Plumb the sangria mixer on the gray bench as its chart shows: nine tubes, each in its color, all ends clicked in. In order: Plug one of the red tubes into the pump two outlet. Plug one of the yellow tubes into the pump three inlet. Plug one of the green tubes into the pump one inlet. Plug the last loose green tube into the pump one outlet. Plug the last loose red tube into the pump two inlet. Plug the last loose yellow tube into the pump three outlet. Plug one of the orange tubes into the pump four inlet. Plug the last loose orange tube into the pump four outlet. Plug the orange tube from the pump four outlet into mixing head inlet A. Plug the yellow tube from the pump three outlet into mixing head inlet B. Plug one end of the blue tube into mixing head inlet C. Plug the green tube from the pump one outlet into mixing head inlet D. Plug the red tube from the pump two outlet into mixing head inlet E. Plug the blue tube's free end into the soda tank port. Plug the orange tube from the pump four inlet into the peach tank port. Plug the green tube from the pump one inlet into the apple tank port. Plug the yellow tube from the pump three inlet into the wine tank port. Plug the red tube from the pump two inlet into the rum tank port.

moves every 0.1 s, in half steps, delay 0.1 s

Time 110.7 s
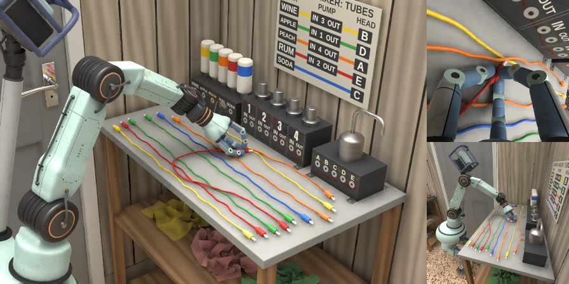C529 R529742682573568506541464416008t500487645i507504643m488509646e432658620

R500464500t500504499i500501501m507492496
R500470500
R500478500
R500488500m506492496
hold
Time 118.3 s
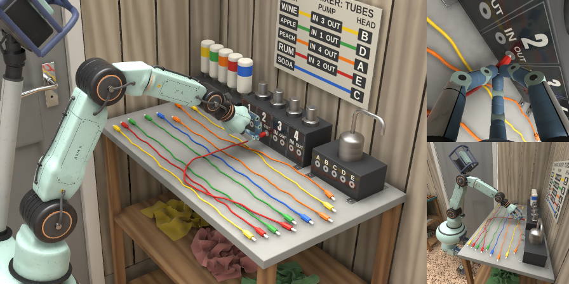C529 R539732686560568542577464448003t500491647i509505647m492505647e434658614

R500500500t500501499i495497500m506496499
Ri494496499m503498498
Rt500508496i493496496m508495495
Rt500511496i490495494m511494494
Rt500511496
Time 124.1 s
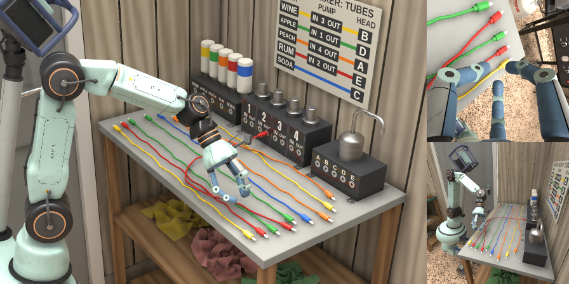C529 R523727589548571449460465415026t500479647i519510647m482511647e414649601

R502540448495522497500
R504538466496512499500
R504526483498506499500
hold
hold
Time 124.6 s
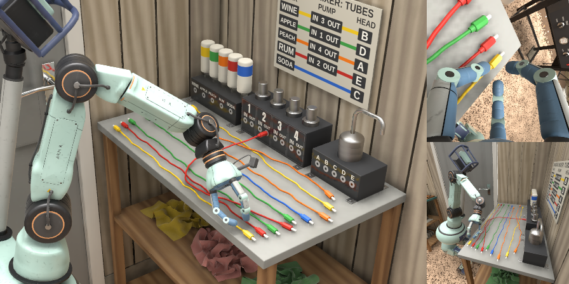C529 R523735578542568440448464423026t500479647i519510647m482511647e421651603

R508500492
R516502482500498500500
R518508479
R514514482500498500500
R510518489
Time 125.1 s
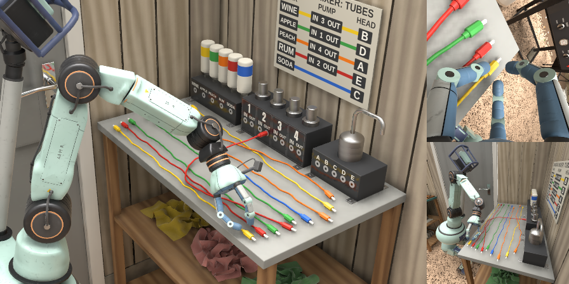C529 R526736575542568440448464422026t500479647i519510647m482511647e423651603

R503520495
R502518500
R500514500
R500508500
hold
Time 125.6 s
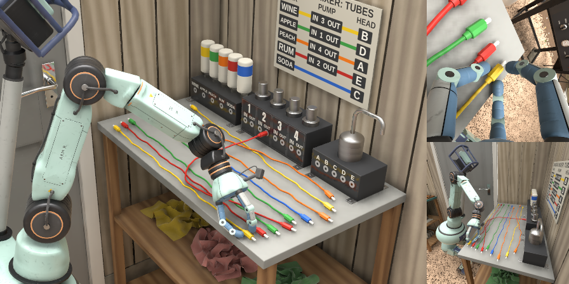C529 R527741574542568441449464422026t500479646i519510647m482511647e426652604

R500502500
hold
Rt500504500i495498500m504497500
R500504500
R500506500t500504500i495498500m504497500
R500506500t500504501i495497500m505497500
Rt500504501i496497500m502499500
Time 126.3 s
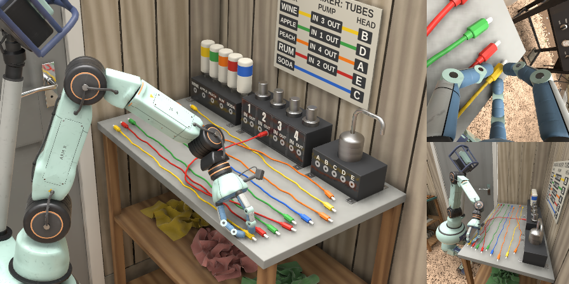C529 R527741574543568441449464422016t500484646i514509647m486509647e427652604

R500506498t500501499i497498498m503497498
R500508498t500503497i494496496m507494495
R500508498t500505496i492495494m511491493
R500506498499500502500m510492494
Ri494497497m510491494
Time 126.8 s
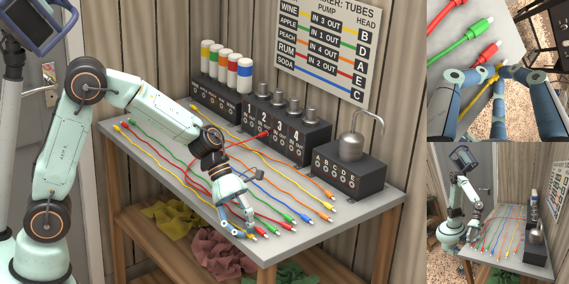C529 R527742574543568441449464422009t500487645i508504644m488509646e427653604

R500502500t500506498
R500494500i495498498m509491495
R500482500
R500470500t500505498i498500500m507492496
R500464500t500504498i501501501m505493496
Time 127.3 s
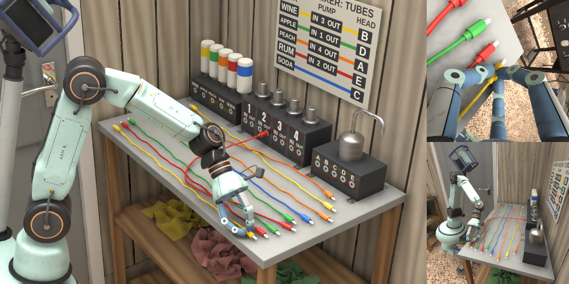C529 R527739574542568440449463422007t500486646i506503643m488508646e426652604

R500468500i502501501
R500476498m505492496
hold
R500496500t500503499i503502501m502494498
Ri501500500m503495498
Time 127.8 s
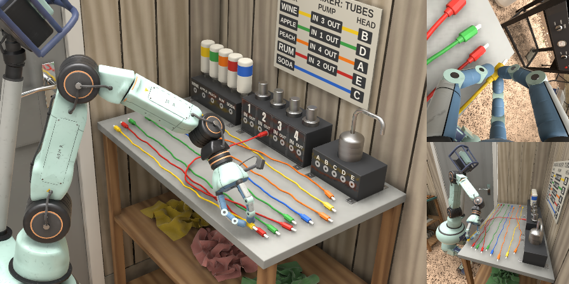C529 R527733574542568440449463422009t500485646i507504644m488507646e423651603

hold
Rm503496498
R500498500500498500500
R497484505500492500500
R493466512500484500500
R488450521500478500500
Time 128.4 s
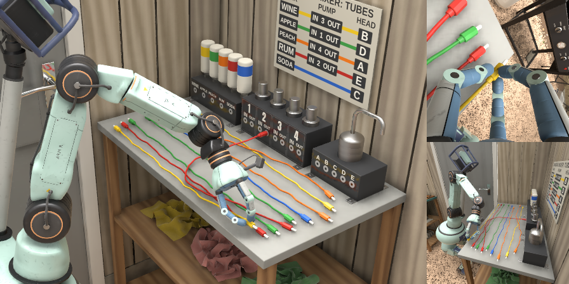C529 R527732574544568441451463421010t500485646i508505644m487507646e422651603

R488442527502472500500
R492438537502466500500
R493438543500464500500t500505498i499500500m504495498
R496442552500464500500i498499499m505494497
R499450558502464501500t500506497i497498498m506493496
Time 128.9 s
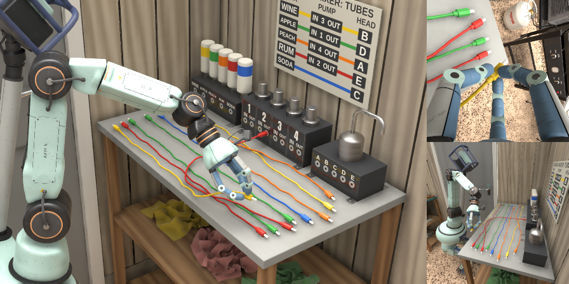C529 R525718582557568454471464411010t500485646i508505644m487507646e406648601

R503458565502464501500t500507497i496498498m507492495
R505466573500462500500i496498498m508492495
R508476578500462500500t500508496m509491494
R509484584502464500500
R511494590502464501500
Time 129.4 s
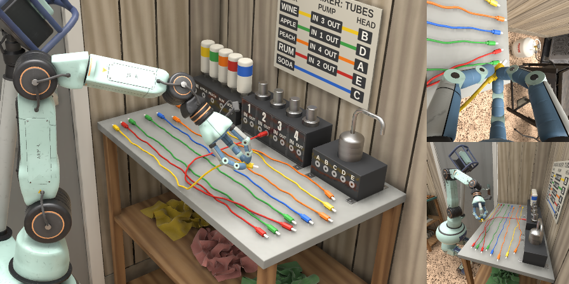C529 R526705602569569478506463407007t500486646i505503643m487507646e399647598

R511502594500464502500
R512510596500464500500
R511516600502462500500
R510524598502464501500
R512532598502466500500
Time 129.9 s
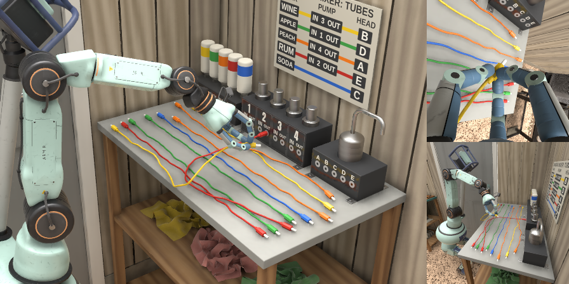C529 R529706629572569502537463415007t500486646i505503642m487507646e404647597

R512538598502466500500
R513542593500468502500
R517546592500468502500
R521550590502468500500i499499499m508490494
R528554586502470500500
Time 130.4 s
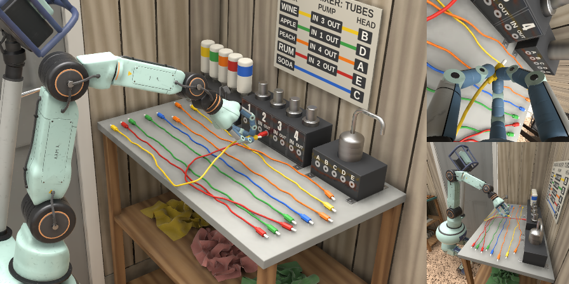C529 R533716655568570523561464430007t500486646i505503642m487507646e416649602

R533556579502472500500
R536552566502476500500
R534542550500482500500
R530532534500486500500
R521522522502492501500
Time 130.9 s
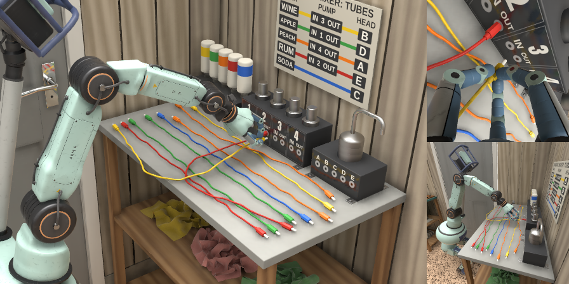C529 R542729675561570538576464446007t500486646i505503642m487507646e432656611

R510510508502496500500t500506497i502500501m507491495
R502504501t500505497i503501502m505493496
Rt500506497
hold
R500500500t500503499i501501501m504496498
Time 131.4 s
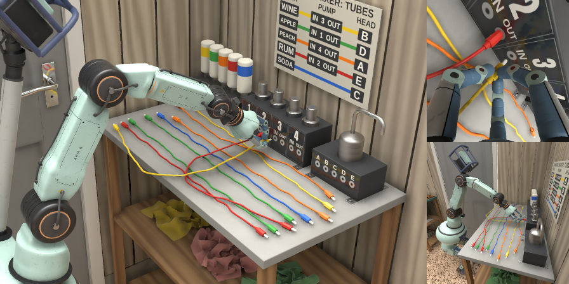C529 R545732678559569541578464449008t500485646i507503643m487507646e436658613

hold
R507500503500502500500
R512500506502504500500
R512502507
R512500506
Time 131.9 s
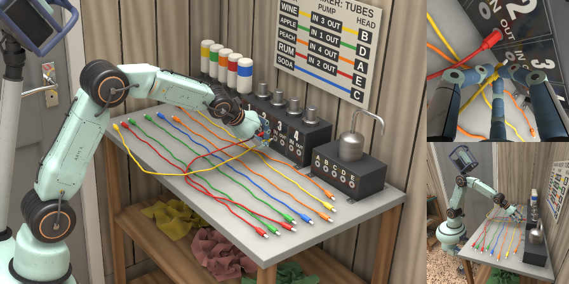C529 R546732678560569541577464448010t500485646i508504645m487508646e437659613

R512500506508500506500
R511502504520500514500
R511500502524500517500
R509498502520500514500
R505500505500500500500t500504498i500500499
